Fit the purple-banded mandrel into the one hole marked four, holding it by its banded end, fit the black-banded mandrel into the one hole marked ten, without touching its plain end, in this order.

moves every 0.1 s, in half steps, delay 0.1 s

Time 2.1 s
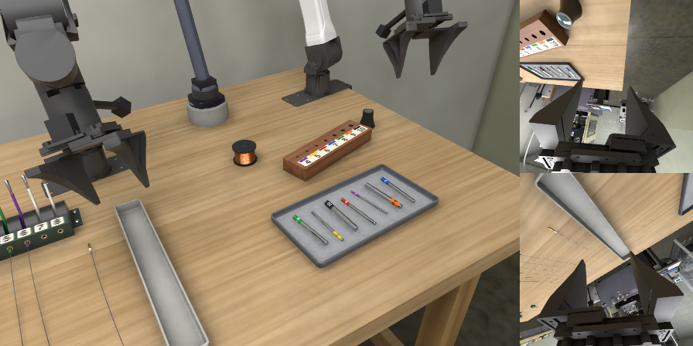C535 R445587365533584457594470515075 L577586453507583445599502515075

hold
R515502506498498500500
R540504512496494503500
R568508520495490505500
R592512528495488507477
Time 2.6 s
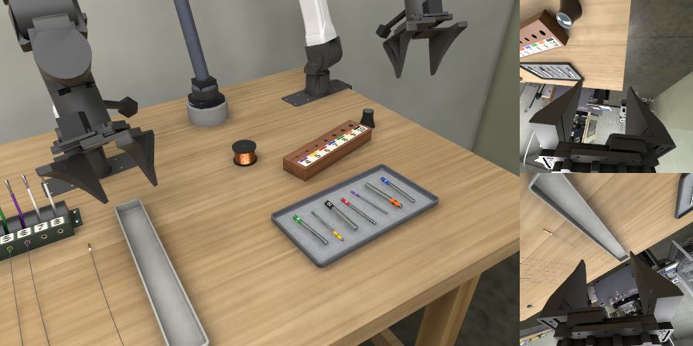C535 R452588367534584457594472518075 L577586453507583445599502515075

R606512532493486509500
R611514533491484509469
R613514533491484509500
R613514535491484508492
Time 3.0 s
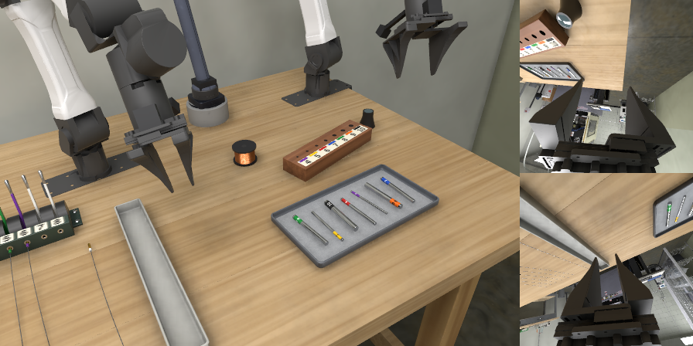C535 R469590373533584457593477527022 L577586453507583445599502515075

R615512534491484508500
R613512535491484509500
R611512535493484509500
R611514537493484509500
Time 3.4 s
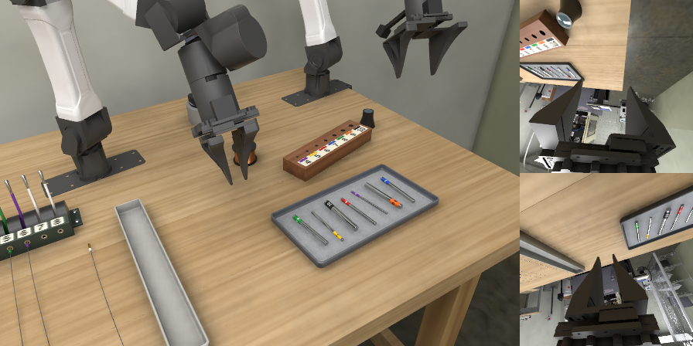C535 R493593380533583456591485540021 L577586453507583445599502515075

R609516537493484509500
R609518537491484509500
R609520537492484511500
R609520535492484511500
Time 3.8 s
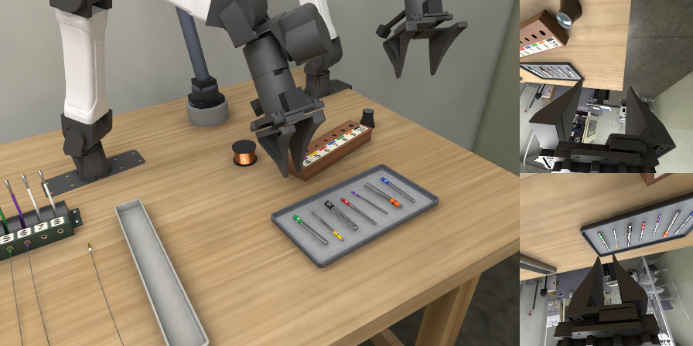C535 R515595387534583455586491550021 L577586453507583445599502515075

R607522536494486511500
R605524534494486511500
R577528526493488509500
R543532515
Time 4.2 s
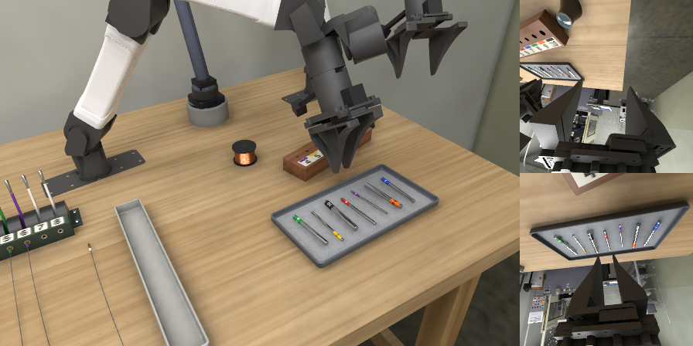C535 R534599393534583455582497557021 L577586453507583445599502515075

R513530506
R502522500
R502514498
hold
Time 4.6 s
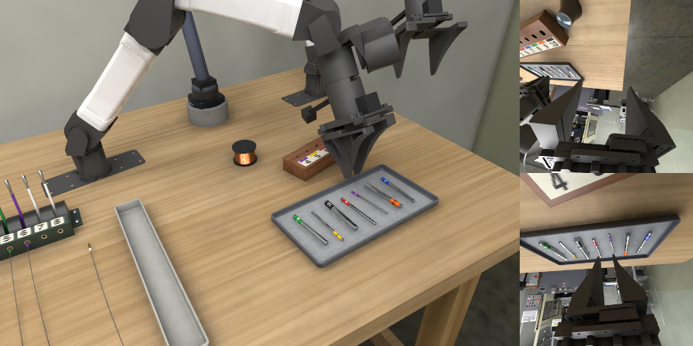C535 R536603394533583455581499558021 L577586453507583445599502515075

hold
hold
hold
R510518496499498496500
R515534494501496492500
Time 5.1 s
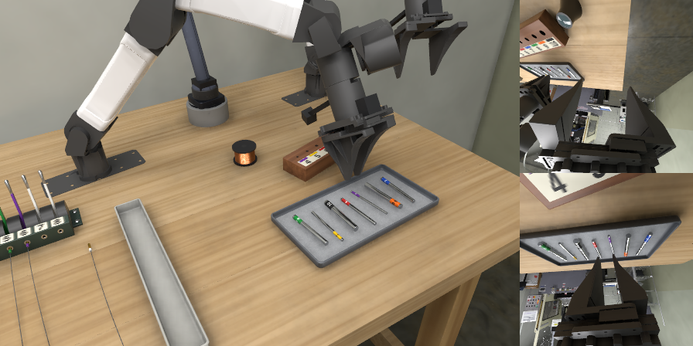C535 R536604393534583455581499559021 L577586453507583445599502515075

R515540496503496491500
R512536498503498493500
R508530499
R504524499502498498500
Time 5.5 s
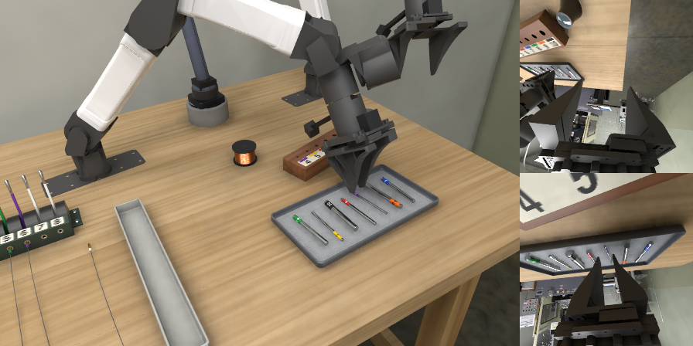C535 R538610393538582456580495560021 L577586453507583445599502515075

R502516500
hold
hold
R500504502500500500479
hold
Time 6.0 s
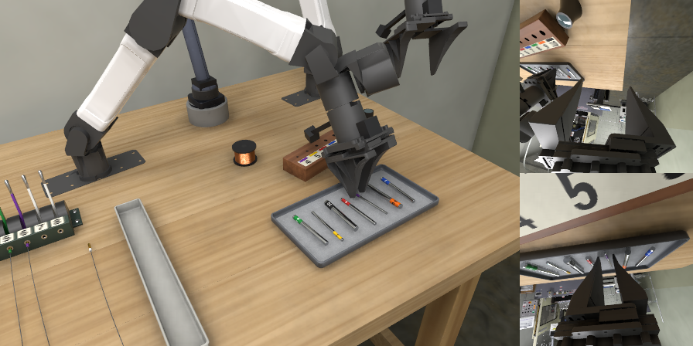C535 R538612392538582457580494560021 L577586453507583445599502515075

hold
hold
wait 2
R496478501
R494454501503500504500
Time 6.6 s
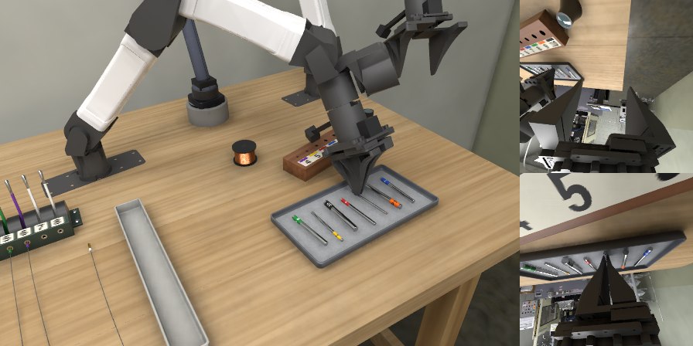C535 R539612393539581457580493560003 L577586453507583445599502515075

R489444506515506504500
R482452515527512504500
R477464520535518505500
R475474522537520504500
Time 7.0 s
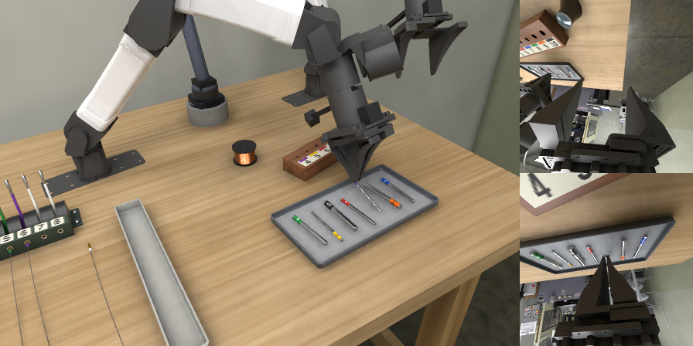C535 R536603394535587464583489555004 L577586453507583445599502515075

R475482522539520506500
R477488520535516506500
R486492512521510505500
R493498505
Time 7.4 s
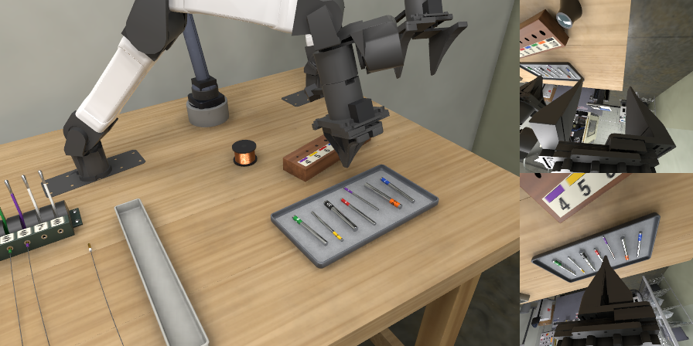C535 R533600398530594481588480542000 L577586453507583445599502515075

hold
R500500500500500500510
R502504500496498499507
R506508497488494498506
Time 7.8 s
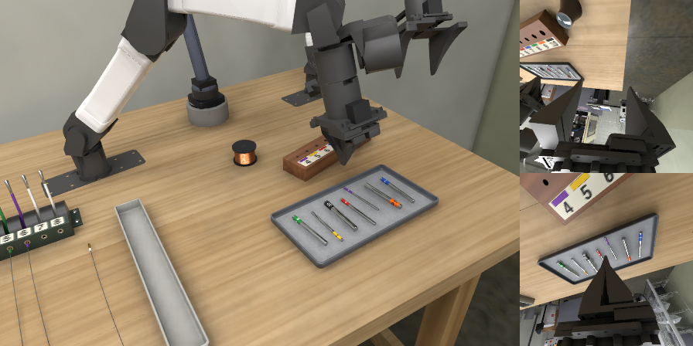C535 R532599398529594482589480541009 L577586453507583445599502515075

R509512494477490498500
R513512492469486495516
R513514492465484494500
R513514492465484494500
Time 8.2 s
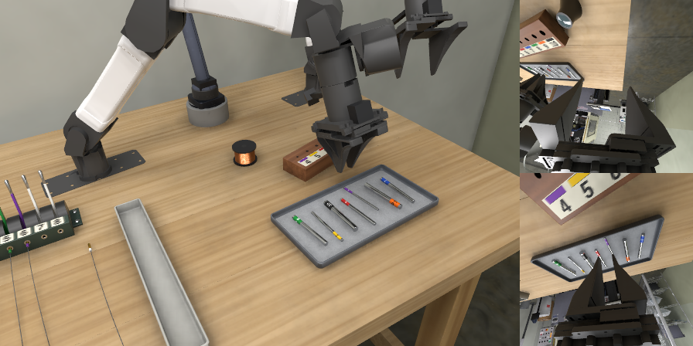C535 R533602398531591473586485548020 L577586453507583445599502515075

R511516494473488494500
R508518497483494497500
R504518497491496497500
R502512498
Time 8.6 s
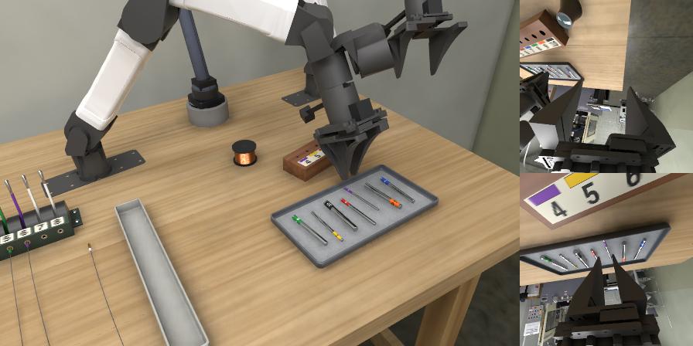C535 R535606397536584460582492557020 L577586453507583445599502515075

R502506498
R502500498498500498500
hold
hold
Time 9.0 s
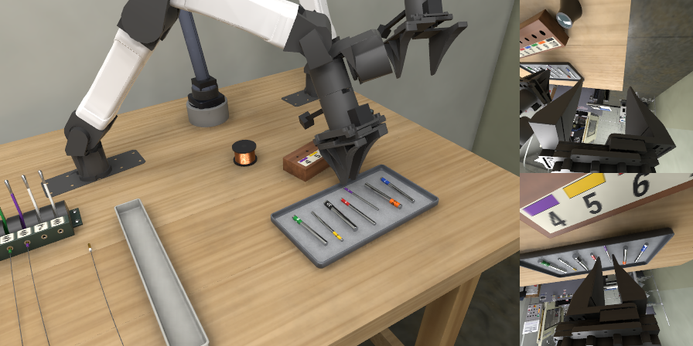C535 R535608397537584459582492557020 L577586453507583445599502515075

hold
R505506495494498499500
R507514493491498497500
R505520493491498497500
R503522495
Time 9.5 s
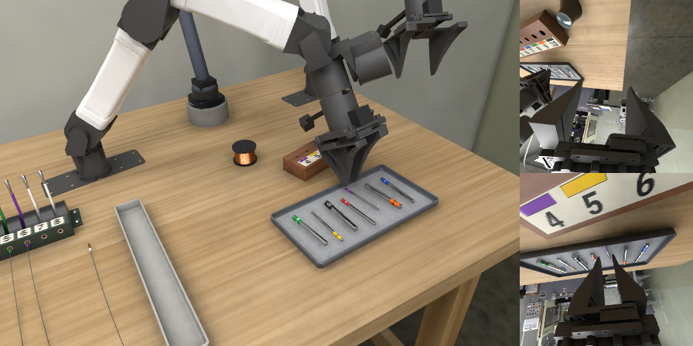C535 R536609396538582457581493558020 L577586453507583445599502515075

R502516498
hold
hold
hold
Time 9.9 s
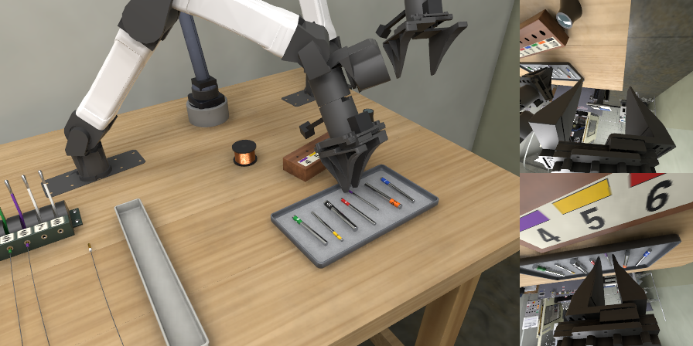C535 R536611396539581457581493558020 L577586453507583445599502515075

R500502498498500500480
hold
hold
hold
hold
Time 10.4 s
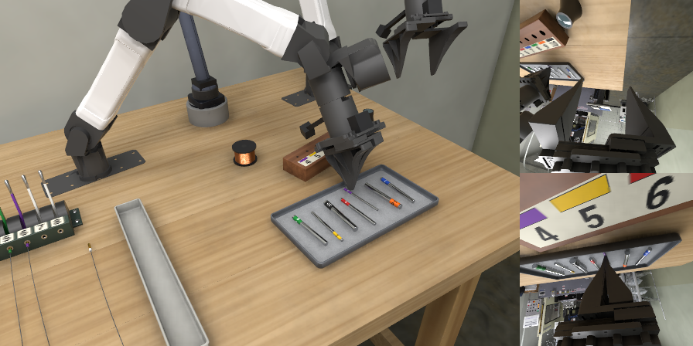C535 R536611396539581456581493558000 L577586453507583445599502515075

hold
hold
R498506500500498502521
hold
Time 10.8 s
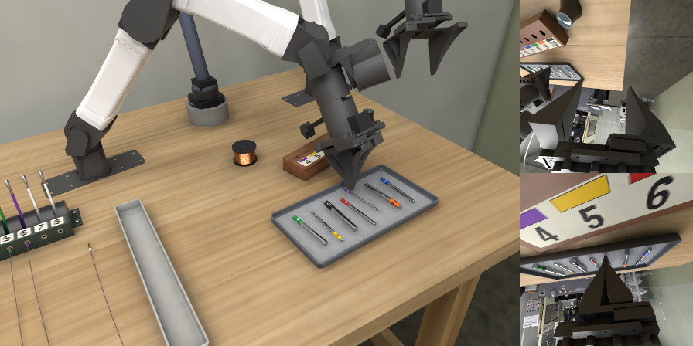C535 R536611396539581456581493558002 L577586453507583445599502515075

hold
hold
hold
R498508500
R498510500
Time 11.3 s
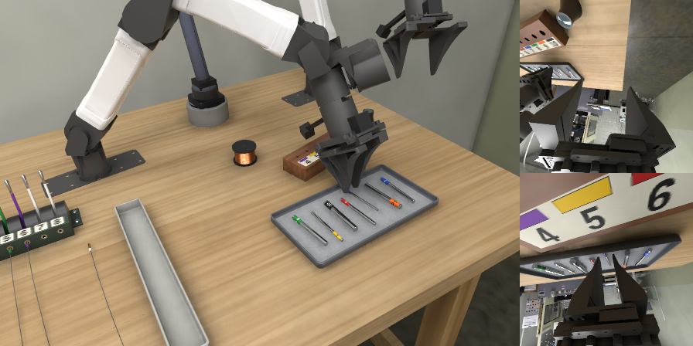C535 R536611396539581456581493559021 L577586453507583445599502515075

R498510500500500500500
hold
R500506502
R500506502
hold
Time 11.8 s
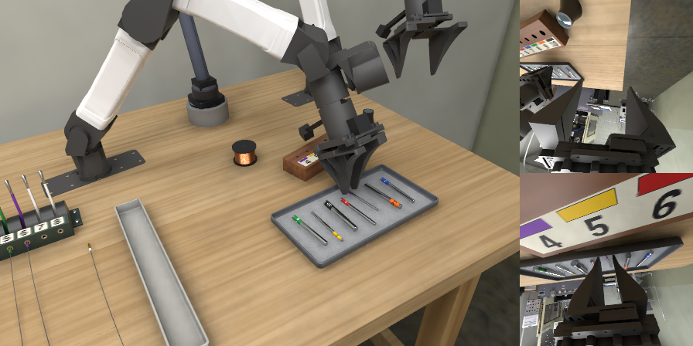C535 R536612396539581456581493558021 L577586453507583445599502515075

hold
R500506500500500500479
hold
hold
hold
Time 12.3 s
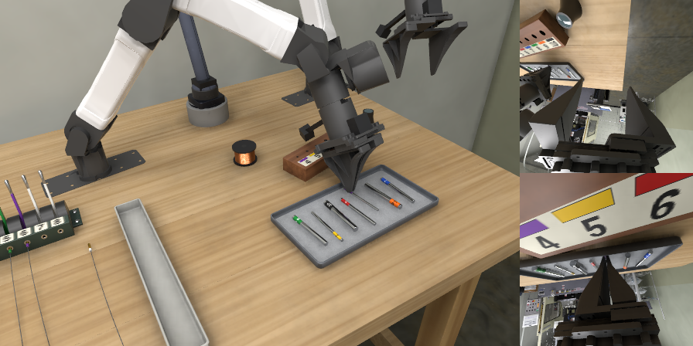C535 R536612396539581456581493558003 L577586453507583445599502515075

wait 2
R496478503502500502500
R495454505504500501500
R491444509517506503500
R486450514527512504500
R481462519535518505500
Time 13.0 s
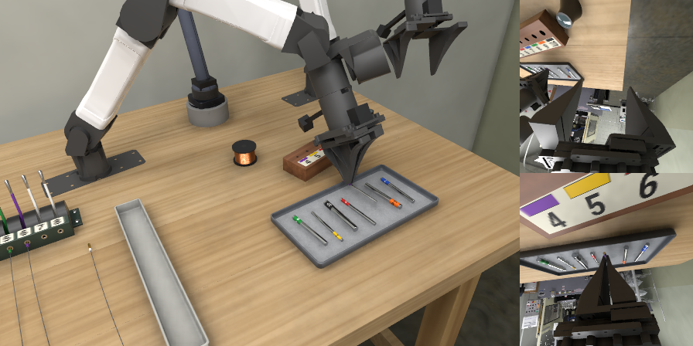C535 R535605397537584460582491556003 L577586453507583445599502515075

R477476520537520506500
R477484520539520506500
R477484520539518506500
R477484522539518506500
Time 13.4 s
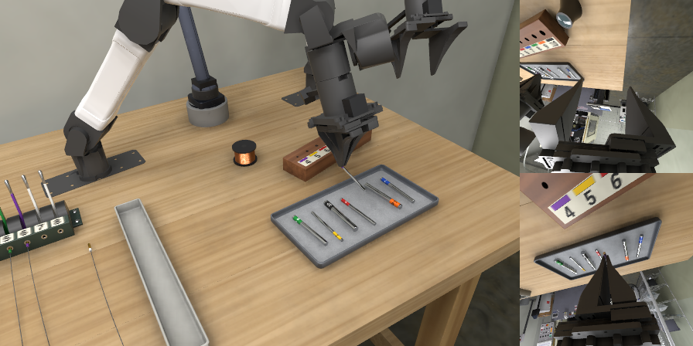C535 R532600399531591474588483545003 L577586453507583445599502515075

R477484520539520506500
R477484520539520506500
R479482520539518506500
R479482522540518508500
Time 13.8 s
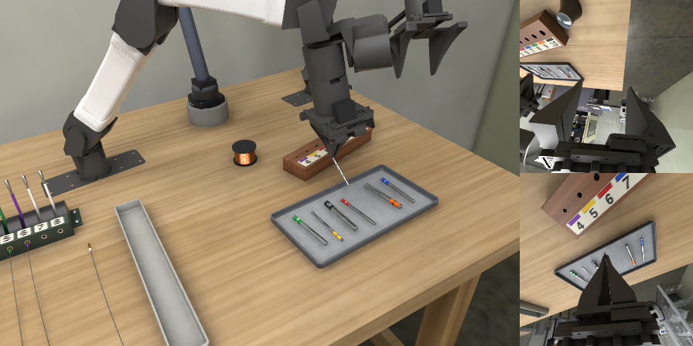C535 R527597404526596497593475527003 L577586453507583445599502515075

R479482522540520508500
R479484522539520506500
R481484519539518506500
R481480521539518506500
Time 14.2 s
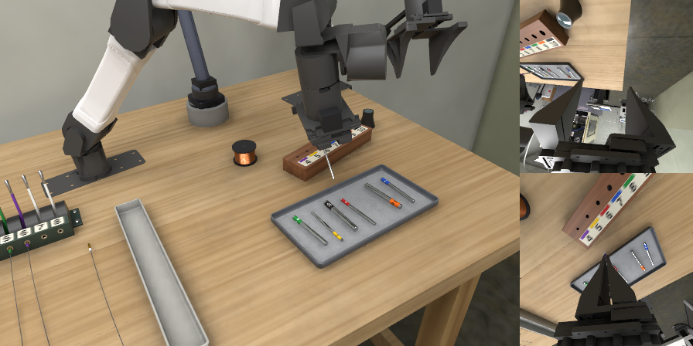C535 R524594407524595518596474509003 L577586453507583445599502515075

R481476521539520506500
R479476520539520506500
R479476520539520506500
R479474520539518506500
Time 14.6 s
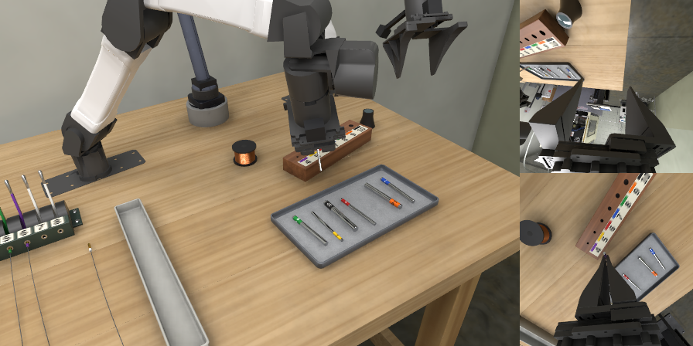C535 R521591410524590536597477494003 L577586453507583445599502515075

R479474520539518506500
R479474522539520506500
R481474521539520504500
R481474519539520504500
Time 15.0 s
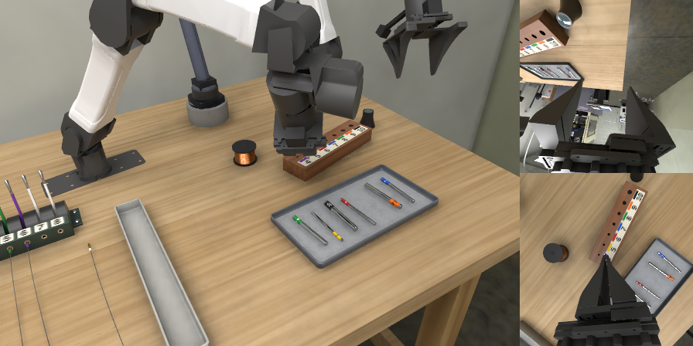C535 R516586414526578556596486475003 L577586453507583445599502515075

R482478517537518504500
R487492510527512504500
R493508505516508501500
R498510502508504499500
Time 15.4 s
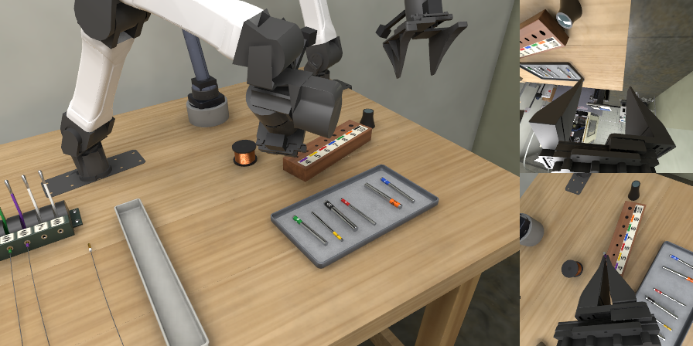C535 R513584417530567568593494465003 L577586453507583445599502515075

R500508502
hold
hold
hold
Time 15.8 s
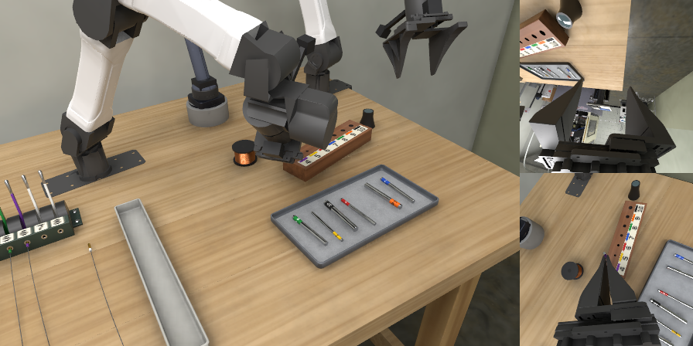C535 R513586417531566569593495463003 L577586453507583445599502515075

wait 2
R500504502504500497500
R501512504
R501516504503500495500
R500518500
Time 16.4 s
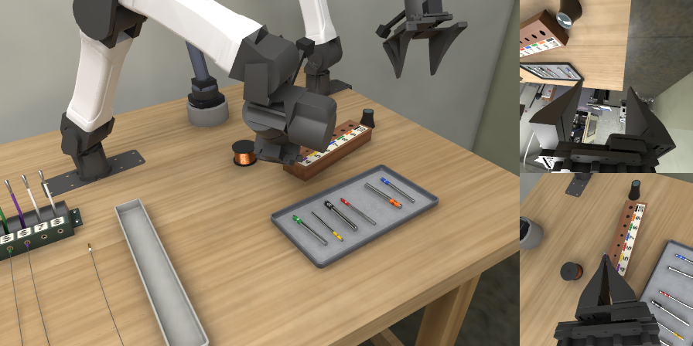C535 R513588417532564570593494463003 L577586453507583445599502515075

R500516500
R502512500
R502506502
R503504504
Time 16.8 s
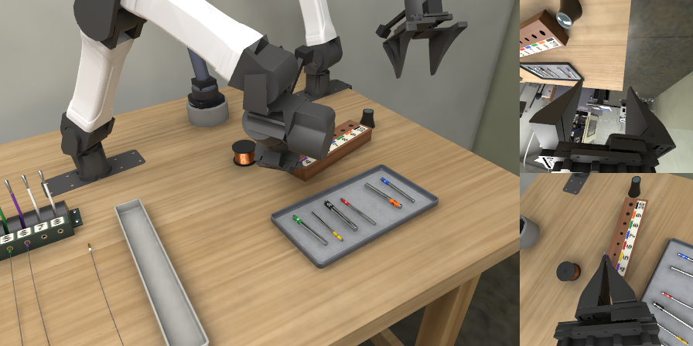C535 R513590417532564570593494463003 L577586453507583445599502515075

hold
R500502502
R501502504
R501504504
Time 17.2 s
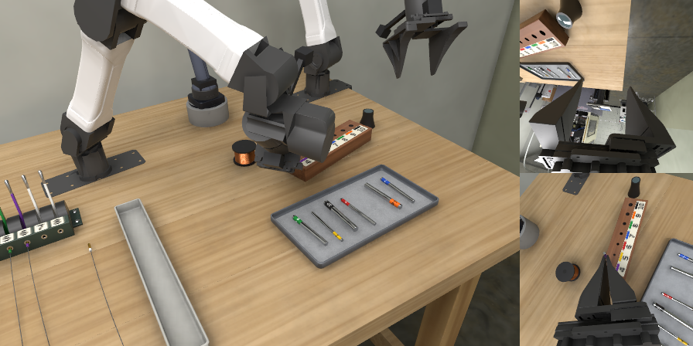C535 R513590418532563570593493463003 L577586453507583445599502515075

hold
R500502502
R500502498506500497500
R497502494511500494500
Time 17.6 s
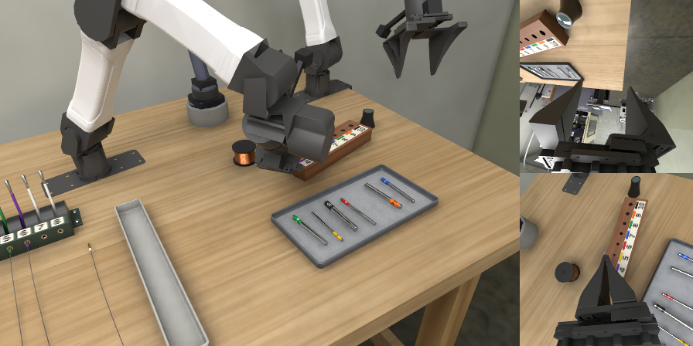C535 R513591418533563570593493463003 L577586453507583445599502515075

R497502492515500494500
R496502490517500493500
R496504490515500494500
R496504490513498494500
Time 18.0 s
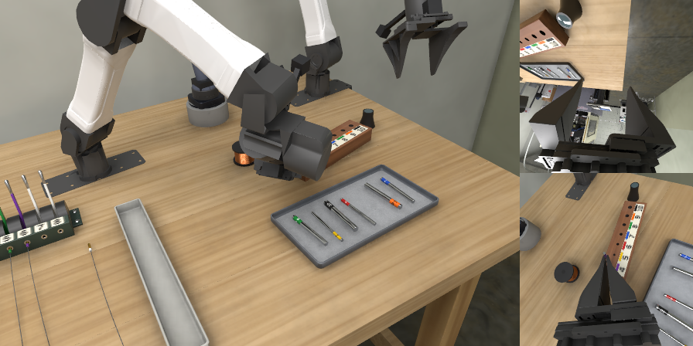C535 R512592416535555576592494462003 L577586453507583445599502515075

R497504494509498494500
hold
hold
hold
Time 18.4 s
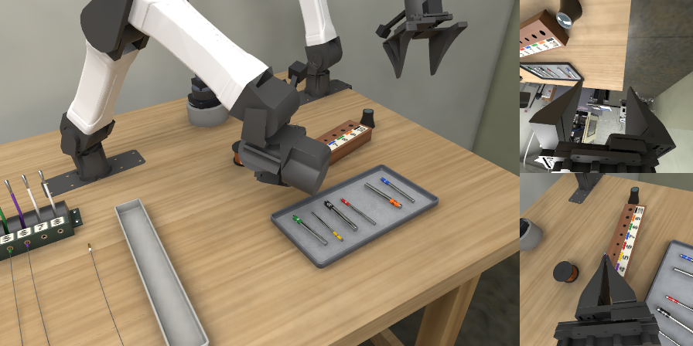C535 R512592415535552578593493463003 L577586453507583445599502515075

R500504500502500500508
R500508500
R500512500
R500514500
R500516498
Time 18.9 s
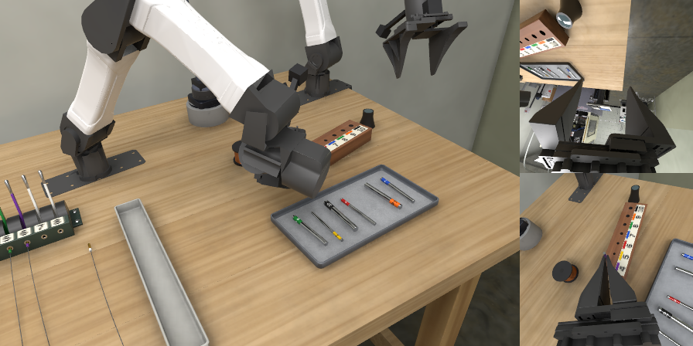C535 R512594415535552578593494463003 L577586453507583445599502515075

R500518498
hold
R500512498
hold
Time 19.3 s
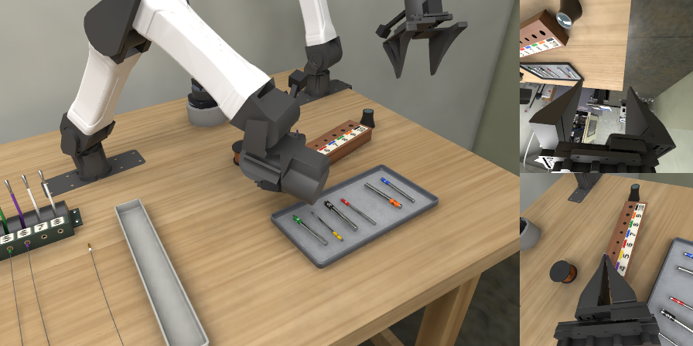C535 R512595415536550579592494462003 L577586453507583445599502515075

hold
R500506498498500498510
R500502498498500498518
R500500498
R500498498
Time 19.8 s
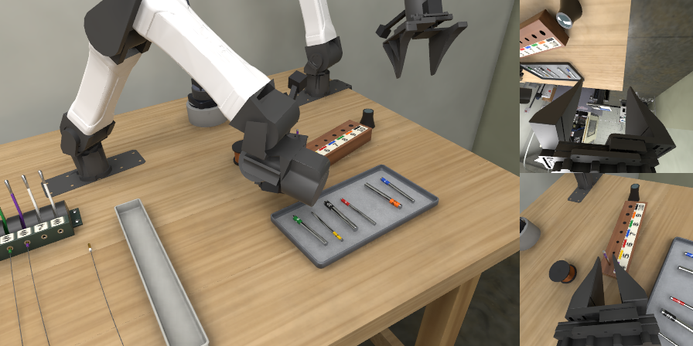C535 R512595415536550579592493462021 L577586453507583445599502515075

hold
hold
hold
R498478490
